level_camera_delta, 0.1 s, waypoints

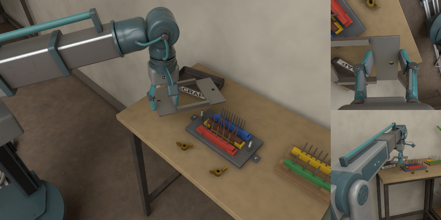R -14 499 530, 0 100 0, -96 0 -28, 51. Base. Camera 609, -2 71 71, 100 2 0

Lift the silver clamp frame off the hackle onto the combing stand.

R465534500500462499490 B500500500
